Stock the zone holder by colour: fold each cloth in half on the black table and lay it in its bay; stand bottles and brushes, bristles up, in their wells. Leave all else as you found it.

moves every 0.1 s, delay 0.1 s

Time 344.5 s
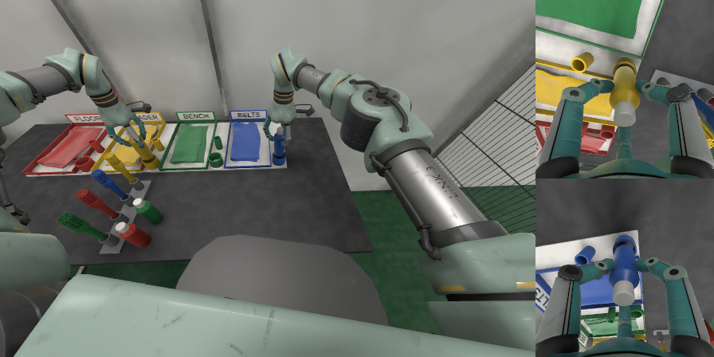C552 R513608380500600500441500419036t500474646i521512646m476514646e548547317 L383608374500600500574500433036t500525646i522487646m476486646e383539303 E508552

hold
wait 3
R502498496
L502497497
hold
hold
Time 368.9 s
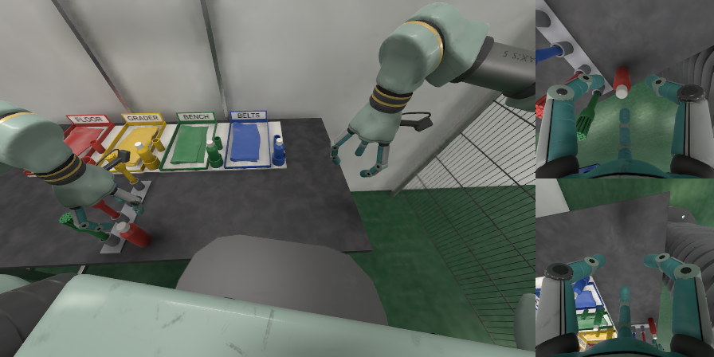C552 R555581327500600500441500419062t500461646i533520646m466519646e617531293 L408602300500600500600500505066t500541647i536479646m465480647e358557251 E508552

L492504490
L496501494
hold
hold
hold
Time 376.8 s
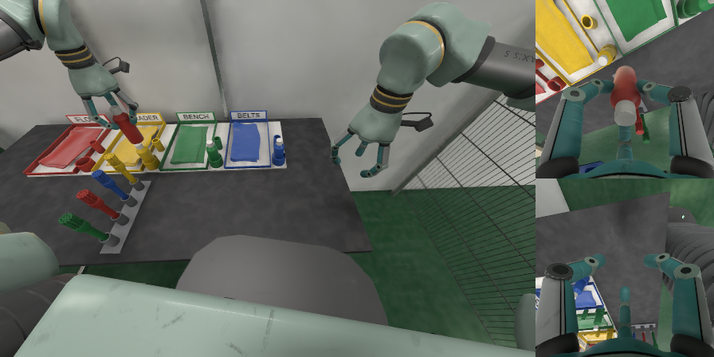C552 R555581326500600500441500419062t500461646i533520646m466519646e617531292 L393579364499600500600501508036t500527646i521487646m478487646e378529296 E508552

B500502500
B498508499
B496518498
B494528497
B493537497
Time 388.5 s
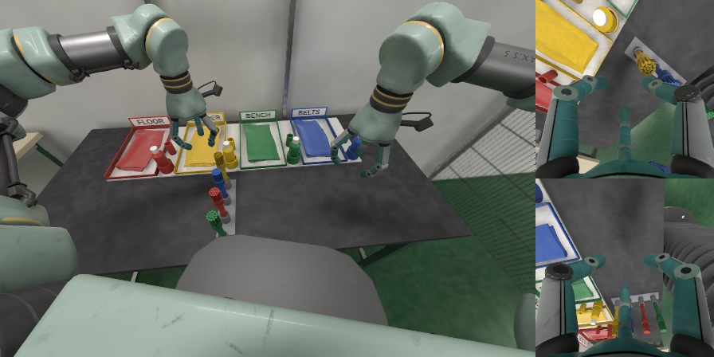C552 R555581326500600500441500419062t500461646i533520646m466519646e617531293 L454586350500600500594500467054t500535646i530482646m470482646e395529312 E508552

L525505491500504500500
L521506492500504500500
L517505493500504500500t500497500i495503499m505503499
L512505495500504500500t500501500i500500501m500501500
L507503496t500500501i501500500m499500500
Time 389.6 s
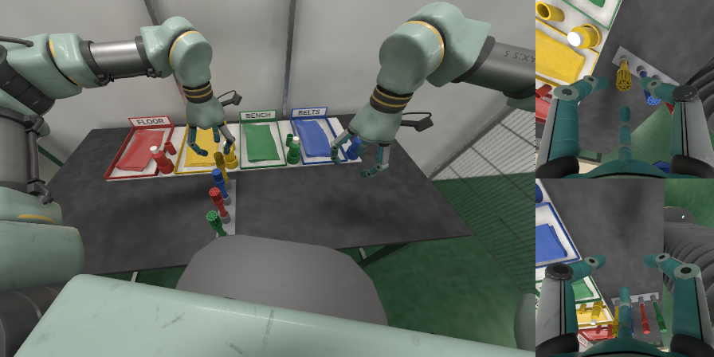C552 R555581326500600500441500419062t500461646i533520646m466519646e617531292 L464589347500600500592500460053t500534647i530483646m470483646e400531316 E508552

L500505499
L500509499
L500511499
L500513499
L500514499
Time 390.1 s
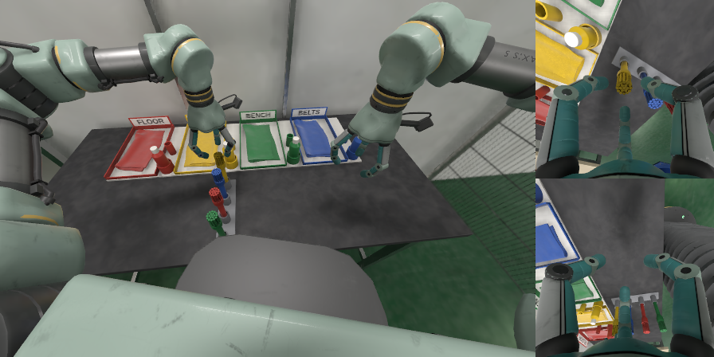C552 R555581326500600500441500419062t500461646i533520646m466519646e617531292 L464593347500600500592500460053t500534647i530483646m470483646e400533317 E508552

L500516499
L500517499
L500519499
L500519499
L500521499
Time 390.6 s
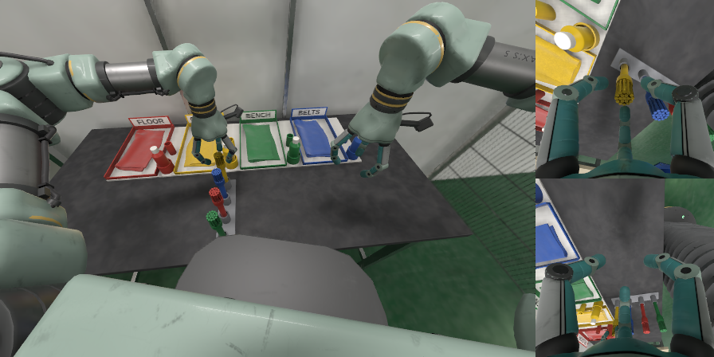C552 R555581326500600500441500419062t500461646i533520646m466519646e617531292 L463600347500600500592500460053t500534647i530483646m470483646e399537317 E508552

L500521498
L500520498
L500520499t500498499i498501500m502501500
L500520499t500495499i495502499m504502499
L500520499i498501500m502501500
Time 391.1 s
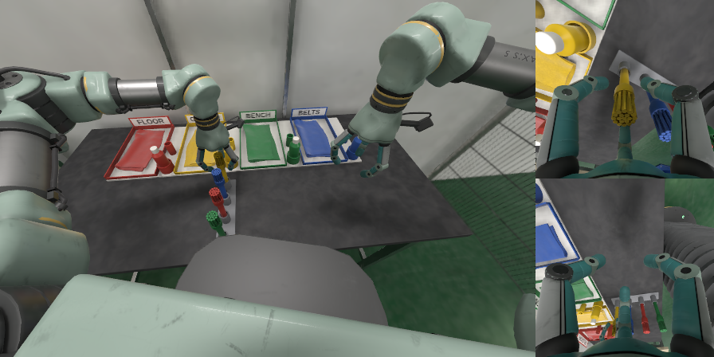C552 R555581326500600500441500419062t500461646i533520646m466519646e617531292 L463609347500600500592500460050t500532646i529484646m472484646e399542318 E508552

L500518499t500498500i497501500m502501500
L500515499t500494498i492505498m508505498
L501510499t500499500i498501500m501501500
Lt500494499i493504498m507504498
Lt500503501i503498501m497498501
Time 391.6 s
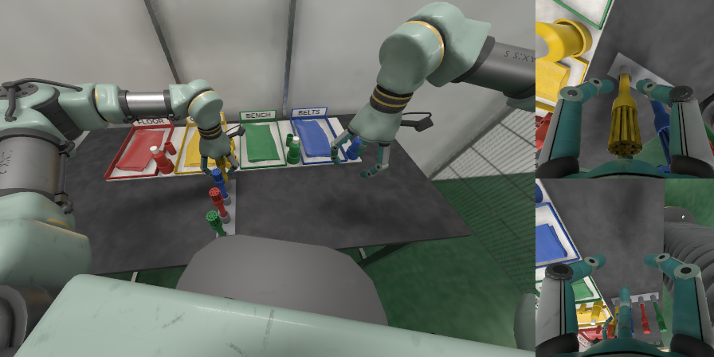C552 R555581326500600500441500419062t500461646i533520646m466519646e617531292 L464615347500600500592499460038t500527646i523487645m476487645e400546319 E508552

Lt500499501i499501501m501500501
Lt500498501i499501502m501500502
hold
Lt500496500i496502500m503502500
Lt500495500i495503500m504503500
Li495503500m504503500
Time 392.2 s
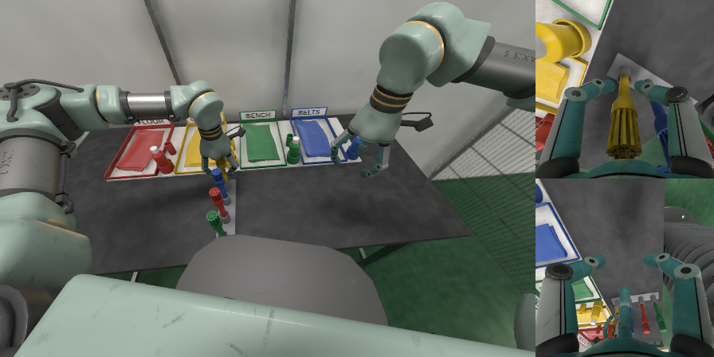C552 R555581326500600500441500419062t500461646i533520646m466519646e617531292 L464615347500600500592500460032t500523646i520489647m479488647e400546319 E508552

Lt500496500i495502500m504502500
Lt500495500i495503500m505502500
Li495503500m505502500
Lt500495500i495503500m504503500
Lt500495500i495503500m505503500
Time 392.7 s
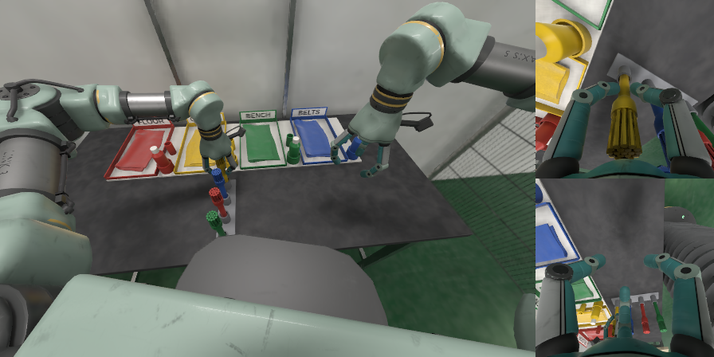C552 R555581326500600500441500419062t500461646i533520646m466519646e617531292 L464615347500600500592500460017t500516646i513493647m485491647e400546319 E508552

Lt500499500i498501499m501501499
Lt500496498i492504496m508504496
Lt500491495i486508491m514508492
Lt500487493i482510489m518510490
Li483509489m517509490
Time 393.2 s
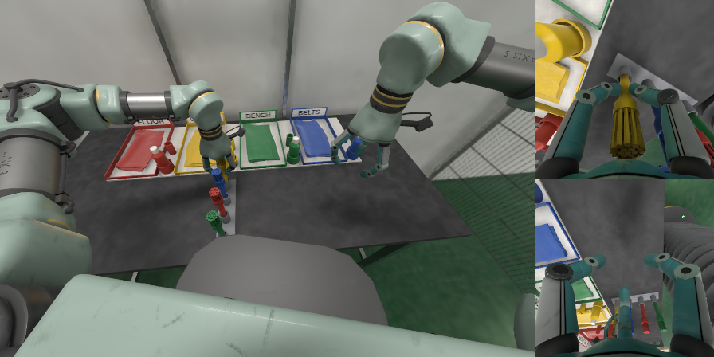C552 R555581326500600500441500419062t500461646i533520646m466519646e617531292 L464615347500600500592500460013t500514646i511494647m486492647e400546319 E508552

hold
hold
L500495499i484509490
L500491499
L500486499
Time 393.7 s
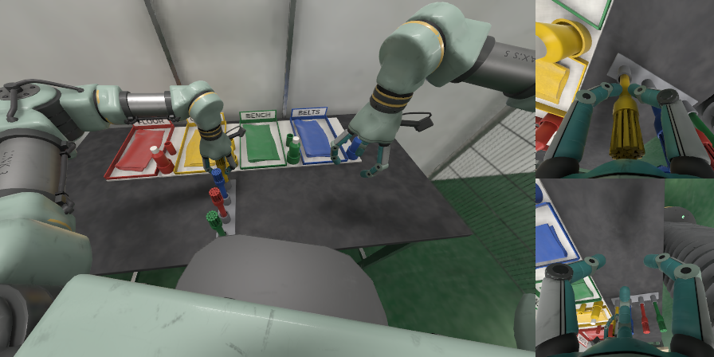C552 R555581326500600500441500419062t500461646i533520646m466519646e617531292 L464615347500600500592500460012t500514646i511494646m486492647e399545319 E508552

L500484498
L500482498
L500481499
L500480499
L500481499
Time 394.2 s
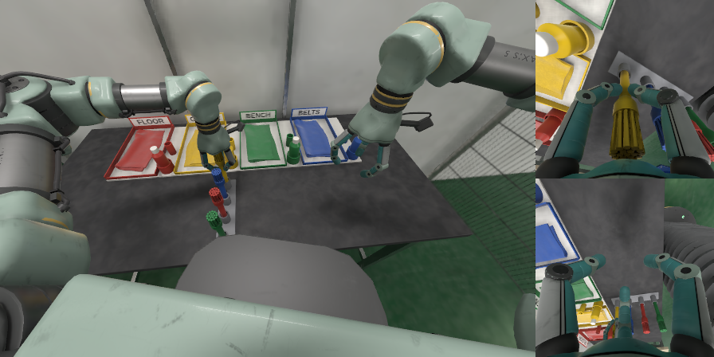C552 R555581326500600500441500419062t500461646i533520646m466519646e617531292 L464608347501600500592499460012t500514646i511494646m487492646e399542318 E508552

L500481499
L500482499
L498482501
L496481504
L492482508
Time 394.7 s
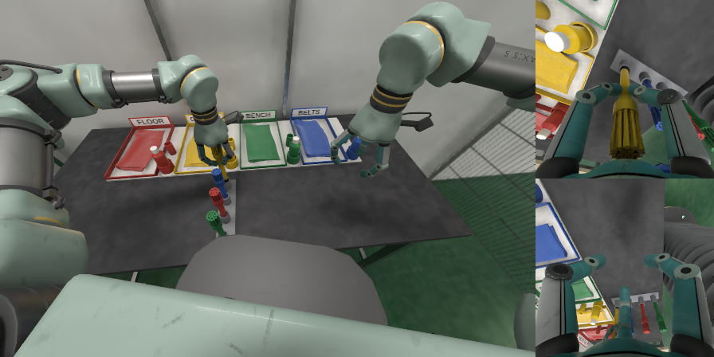C552 R555581326500600500441500419062t500461646i533520646m466519646e617531292 L463601347501600500592500460012t500514646i511494646m487492646e399538317 E508552

L489482512
L486485516
L484487520
L482491524
L480493528
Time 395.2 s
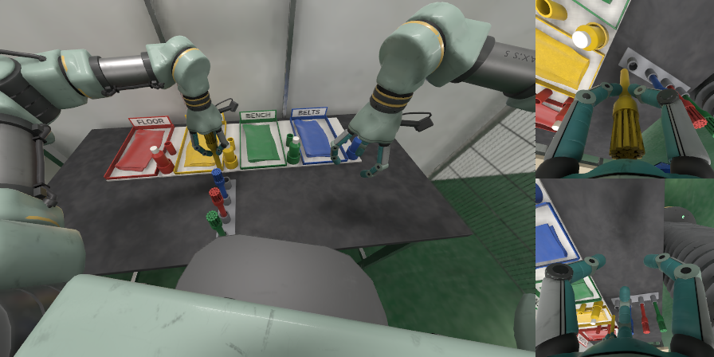C552 R555581326500600500441500419062t500461646i533520646m466519646e617531292 L458596354501600500592499460012t500514646i511494646m487492646e398534316 E508552

L479496532
L478496537
L480497540501500501500
L484497541
L491498541
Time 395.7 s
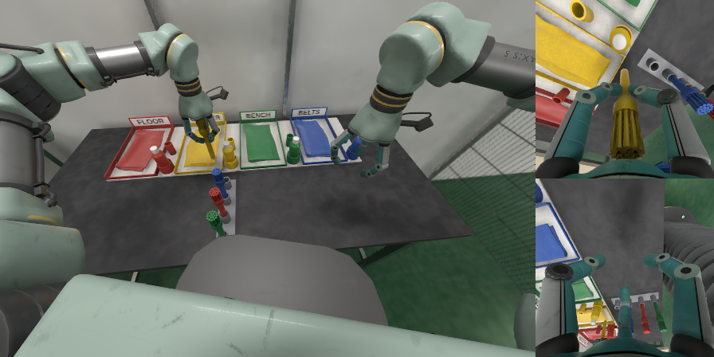C552 R555581326500600500441500419062t500461646i533520646m466519646e617531292 L450594368500600499592499460012t500514646i511494646m487492646e401533318 E508552

L498499541
L506500541
L512501541
L516501537
L517501531
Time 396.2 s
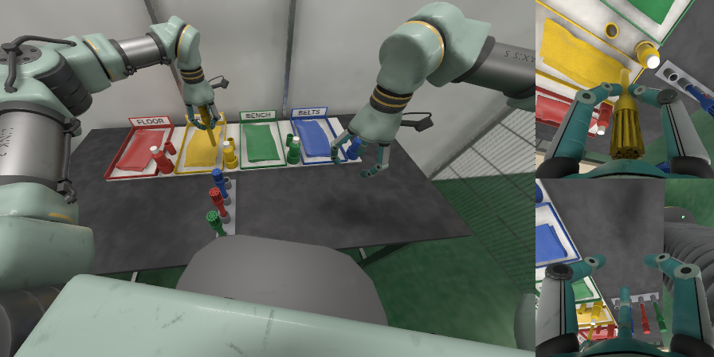C552 R555581326500600500441500419062t500461646i533520646m466519646e617531292 L450595383500600500592500460012t500514646i511494646m487492646e412534323 E508552

L516502524
L514503518
L513504514
L513504512
L513504510
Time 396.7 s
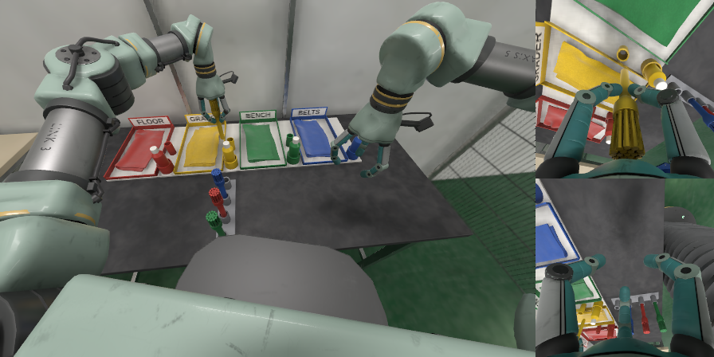C552 R555581326500600500441500419062t500461646i533520646m466519646e616531292 L456596395500600500592500460012t500514646i511494646m487492646e429536330 E508552

L512504508
L510503505
L508503503
hold
hold
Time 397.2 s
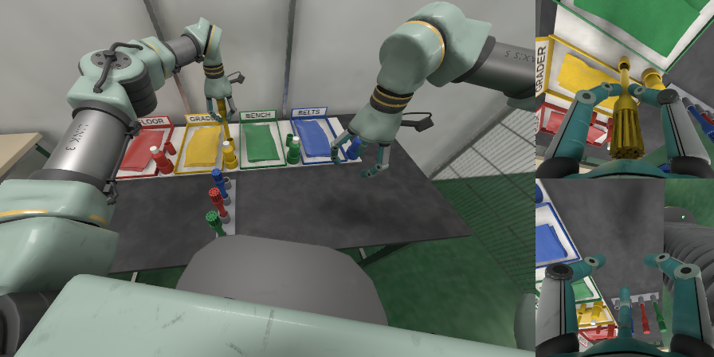C552 R555581326500600500441500419062t500461646i533520646m466519646e616531292 L461598398500600500592500460012t500514646i511494646m487492646e436539331 E508552

hold
hold
Li484508491
hold
hold
L499499496
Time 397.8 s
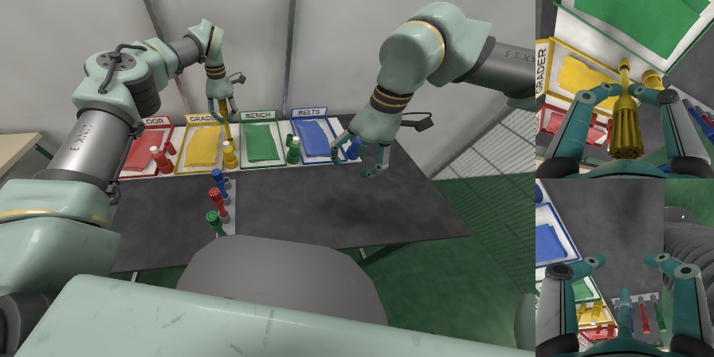C552 R555581326500600500441500419062t500461646i533520646m466519646e616531292 L461599399500600500592500460012t500514646i511494647m487492646e437539331 E508552

hold
hold
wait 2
L499500498
L499501498
L499503498
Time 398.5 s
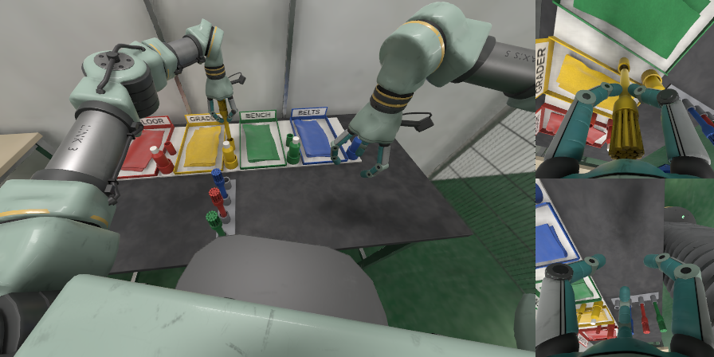C552 R555581326500600500441500419062t500461646i533520646m466519646e616531292 L461599398500600500592500460012t500514646i511494647m487492646e436539331 E508552

L499503498
L500504498
L500505498
L500506497
L500506497
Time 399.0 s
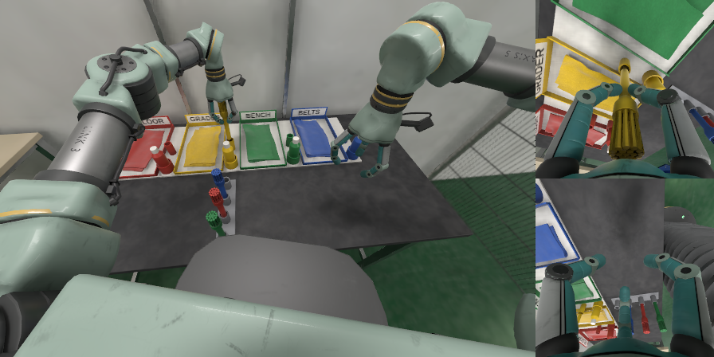C552 R555581326500600500441500419062t500461646i533520646m466519646e616531292 L461601399500600500592500460012t500514646i511494647m487492646e436540331 E508552

L499507497
L499508498
L499509498
L500510497
L500511497
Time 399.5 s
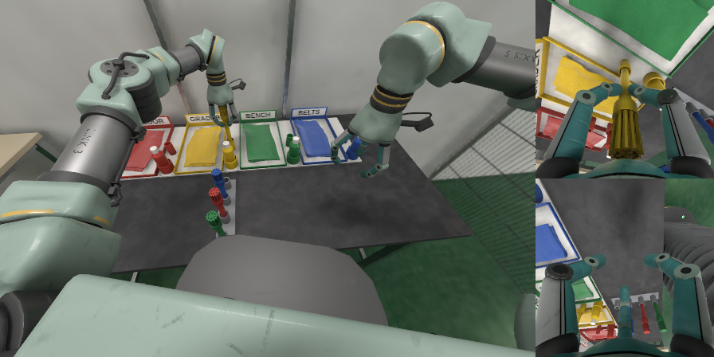C552 R555581326500600500441500419062t500461646i533520646m466519646e616531292 L461605399500600500592500460012t500514646i511494647m487492647e436542332 E508552

L500512497
L499513498
L499513497
L499513497
L500512497
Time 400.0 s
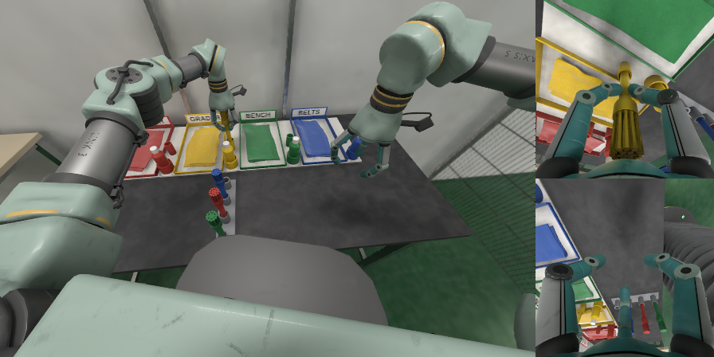C552 R555581326500600500441500419062t500461646i533520646m466519646e616531292 L461610398500600500592500460012t500514646i511494647m487492647e435546332 E508552

L499510498
L499508498
hold
L500502497m518508490
hold
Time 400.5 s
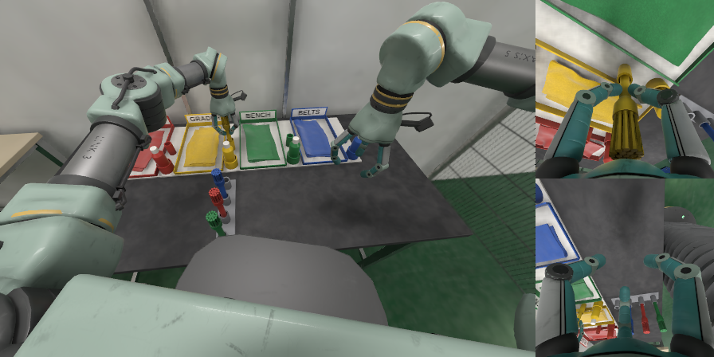C552 R555581326500600500441500419062t500461646i533520646m466519646e616531292 L461614399500600500592500460012t500514646i511494647m487492647e436548332 E508552

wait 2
Lt500491496i488506494m513507493
Lt500497499i496502498m505502498
Lt500501500i501500500m499500500
Lt500502500i502499500m498499500
Lt500503500i502499500m497499500
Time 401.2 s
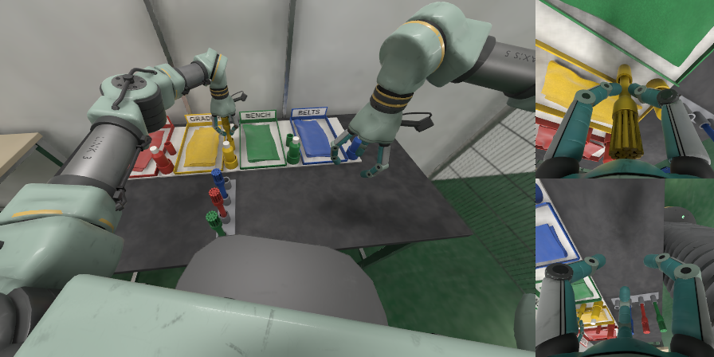C552 R555581326500600500441500419062t500461646i533520646m466519646e616531292 L461615398500600500592500460016t500515646i513493647m485491647e435548332 E508552

Lt500504499i503498499m497498499
Lt500512500i511493500m490495500
Lt500519501i518489500m484491500
Lt500518501i517490500m485491500
hold
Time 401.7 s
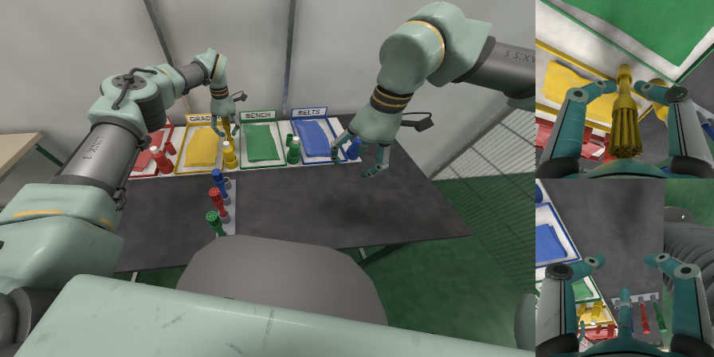C552 R555581326500600500441500419062t500461646i533520646m466519646e616531292 L461615398500600500592500460045t500531647i526485647m473485647e436548332 E508552

hold
Lm498499500
L500497498
L500491498
L499482498
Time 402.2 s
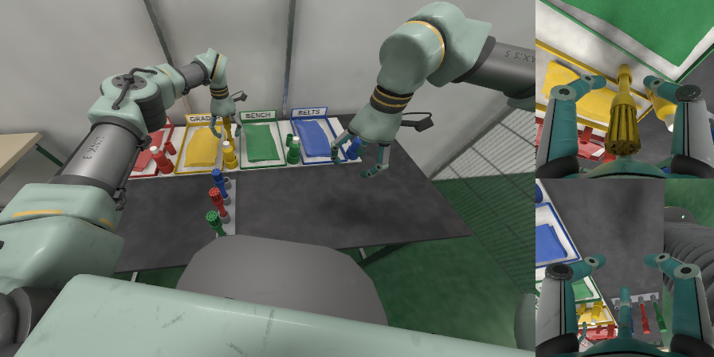C552 R555581326500600500441500419062t500461646i533520646m466519646e616531292 L461614399500600500592500460061t500539647i533481647m467480647e436548332 E508552

L499473497
L499466497
L500462497
L500459497
L500460497
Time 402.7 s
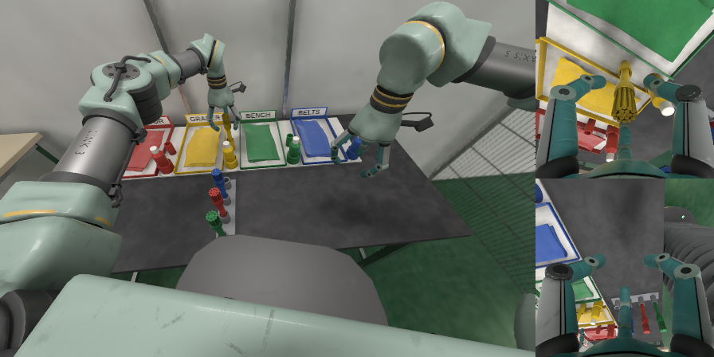C552 R555581326500600500441500419062t500461646i533520646m466519646e616531292 L461603399500600501592500460061t500539647i534481647m467480647e436540331 E508552

L500462497
L500468497
L500474497
L500483497
hold
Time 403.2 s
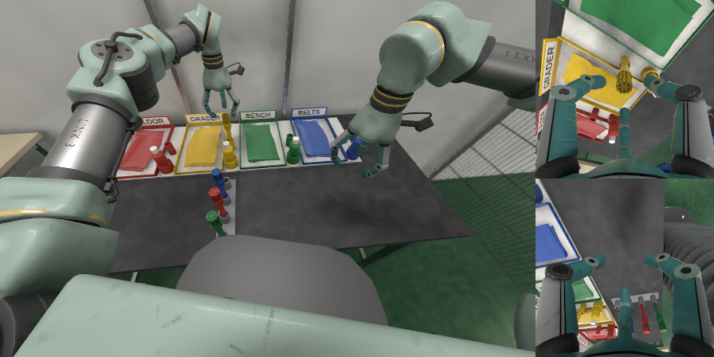C552 R555581326500600500441500419062t500461646i533520646m466519646e616531292 L461590399500600500592500460061t500539647i534481647m467480647e438533331 E508552

hold
hold
hold
R494499499500497500500 L492496492
R487499500500494500500i500499500 L484492488
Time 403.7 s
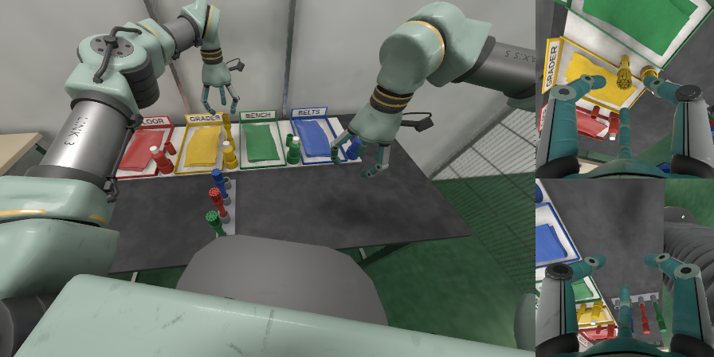C552 R555581326500600500441500419062t500461646i533520646m466519646e616531292 L460589398500600500592500460061t500539647i534481647m467480647e438533330 E508552

R478499501500491500500t500504499i496497499m505497499 L474488482
R471498501500490500500t500499500i501500500m500500501 L468487478
R466498501500490500500t500503500i496498500m504498500 L464488474
R463498501500490500500t500499501i500500501m500500501 L463490471t500499500i499500500m501501500
R461499502500490500500t500500501i501500501m499500500 L462494468
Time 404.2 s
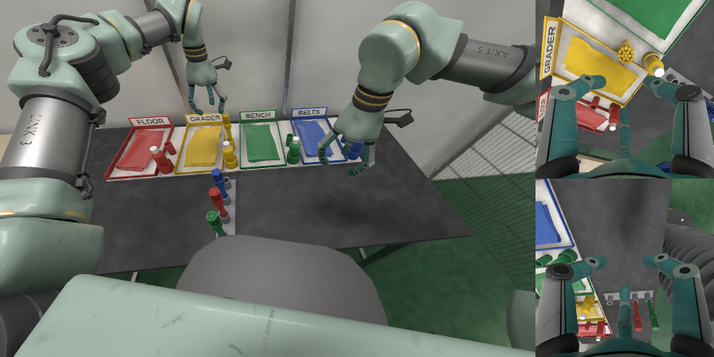C552 R544581327500600500452500412056t500463646i531518646m469518647e608530299 L449584391500600501592501460061t500538647i533481647m467480647e420528325 E508552

R459499502500490500500i501501500m499501500 L462496464t500498500
R456499502500490500500t500501500 L460498458t500499500i499501500
R452499502501489500500 L458498453t500499500m501501500
R447500501501488500500 L456499447
R442500502501488500500t500501500m501499500 L454499443t500498500i499501500
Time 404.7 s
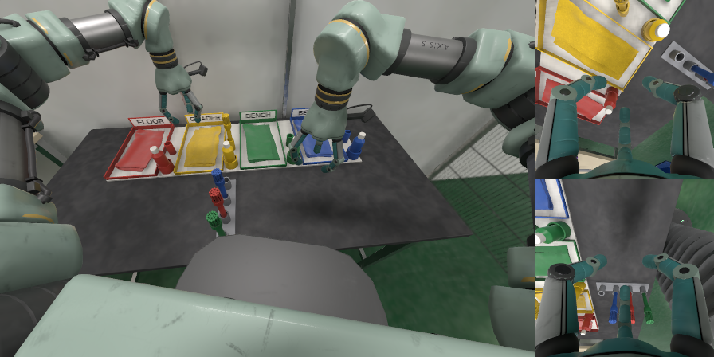C552 R526581328500600500466500406058t500463647i532519646m468519647e593528307 L432584374500600501592501460058t500537647i532481647m468482647e396527312 E508552

R438501502500488500500m500499500 L454499440t500499500
R435501502500488500500t500501500m501499500 L455499439t500499500m501500500
R434502502500488501500i499499500 L457498440i499500500
R434502502500488501500i501500500 L460498441t500499500
R437502501501488501500i499499500 L463498445i499500500m501501500
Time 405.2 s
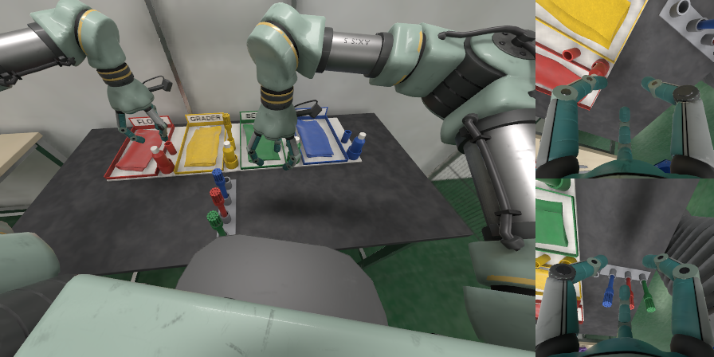C552 R500582330500600499482500402057t500464647i532518646m469518647e569528314 L414584351500600501592500460056t500535647i531482647m469482647e376531292 E508552

R442502501501488500500t500501500i500500501 L467499449t500499500i499501500
R449502500501487500500i499499500 L472499456m501501500
R455503500500488501500 L478499464
R463504499500490501500 L486499476499500500500
R469505499500492501500i499500500m501500500
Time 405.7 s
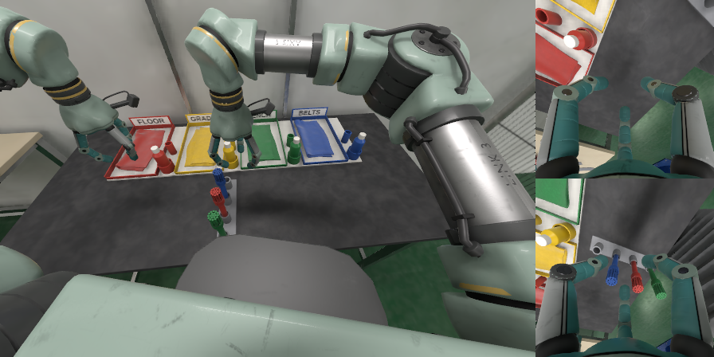C552 R480584331500600499499499400055t500465647i531518646m469518647e549528315 L403584335500600501592500460054t500534647i530483647m470483647e366537276 E508552

R473506498501494500500
R475507498501495500500
R477507498501495500500
R480507498500495501500t500501500m501499500
R485507498500495501500
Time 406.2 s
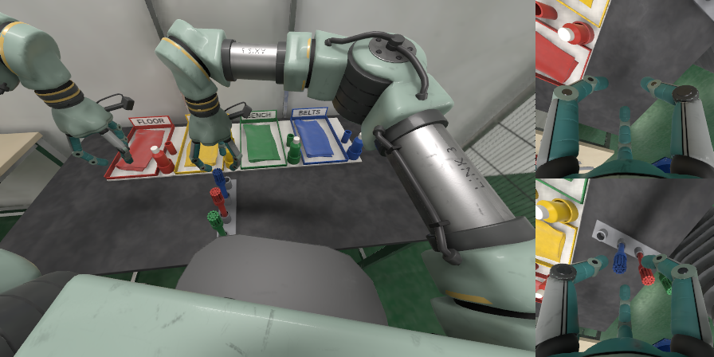C552 R469587330500600500507500400054t500465647i530518646m470518647e538529314 L403584333500600500592500460054t500534647i530483647m470483647e365538275 E508552

R490506498500496501500
R495503498501497500500
hold
Rm499500500
hold
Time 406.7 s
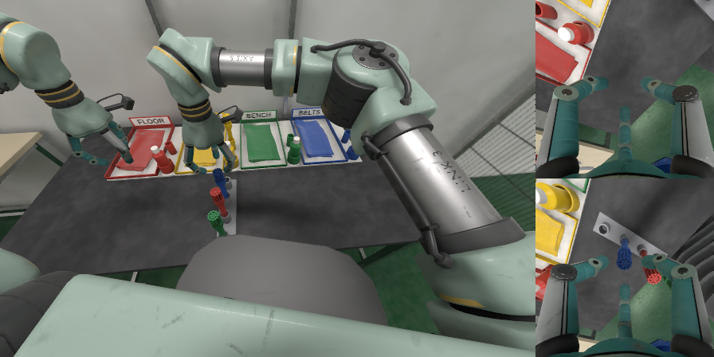C552 R466589330500600500511500401053t500466647i530518646m471517647e535530313 L403584334500600500592500460054t500534647i530483647m470483647e365538275 E508552

hold
R501499499
hold
L501497500
hold
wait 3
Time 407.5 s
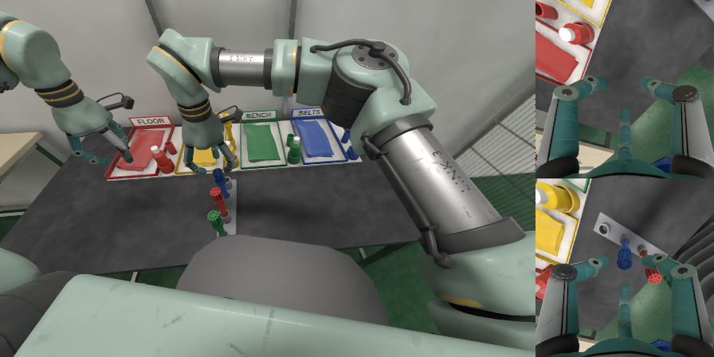C552 R466589330500600500511500401054t500466647i530518646m470517647e535530313 L403584334500600500592500460054t500534647i530483647m470483647e366537275 E508552

R501502498
R501505498
R501508498
R501510499
R501513499e499514502
R501515498e497517503
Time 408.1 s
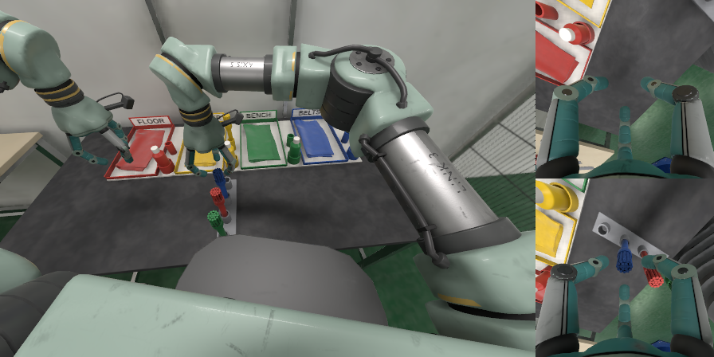C552 R466592330500600500511500401054t500466647i530518646m470517647e535533314 L403584334500600500592500460054t500534647i530483647m470483647e366537275 E508552

R501516498e497518503
R501517498e498515502
R501519499
R501520498
R501520498
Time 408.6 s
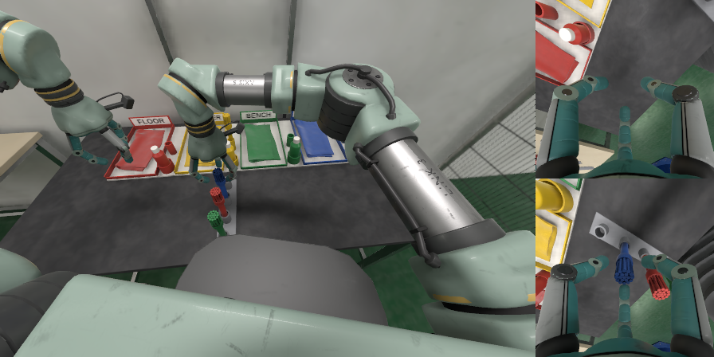C552 R466600330500600500511500401054t500466647i530518646m470517647e535539315 L403584334500600500592500460054t500534647i530483647m470483647e366537275 E508552

R501520498
R501520499
R501520499t500502500i498498500m502499500
R501520499t500504499i496497499m505498499
R501520499t500503500i498499500m503499500
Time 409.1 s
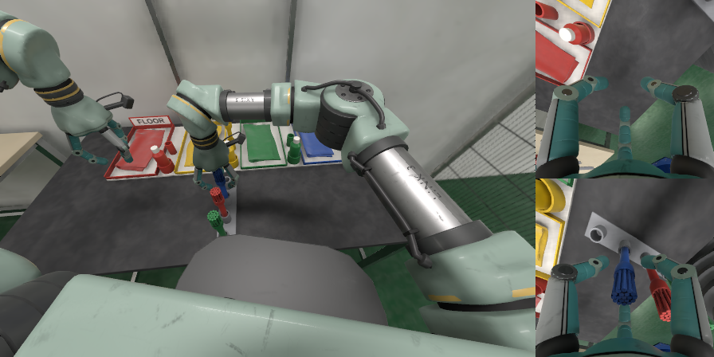C552 R466608330500600500511500401050t500467647i529516646m471516646e535544316 L403584334500600500592500460054t500534647i530483647m470483647e366537275 E508552

R501518499t500502499i498499499m503499499
R501515499t500507498i492496498m508496498
R501510498t500501500i499499500m502499500
Rt500505499i494496498m507496498
Rt500497501i502501501m497502501
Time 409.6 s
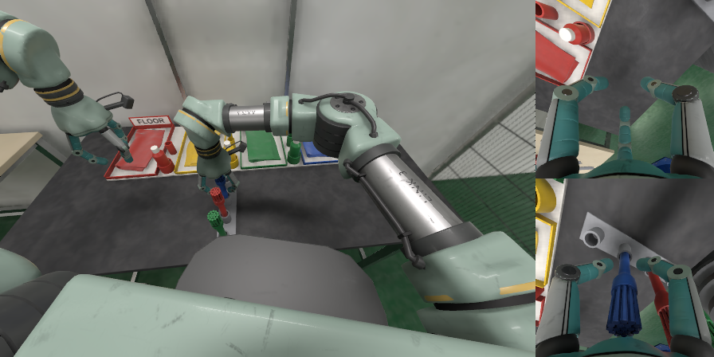C552 R466615330500600500511500401039t500472646i524514645m477513645e535548316 L403584334500600500592500460054t500534647i530483647m470483647e366537275 E508552

Rt500502501i499500501m501499501
Rt500502501i499500502m501499502
hold
Rt500504500i497498500m504498500
Rt500504500i496498500m505497500
